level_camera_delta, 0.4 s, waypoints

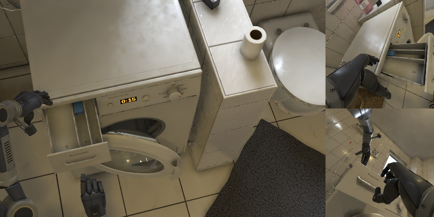R -209 1458 404, -25 20 95, -5 -98 19, 21, tips 17 22 106, 17 72 108, 7 44 74, -10 40 66, -21 38 59. L -357 1336 575, 0 100 0, -51 0 -86, 96, tips 15 12 123, 21 -106 124, 4 -106 125, -13 -107 122, -28 -104 102. Camera 2242, 3 91 41, 100 -4 0

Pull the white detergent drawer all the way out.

done
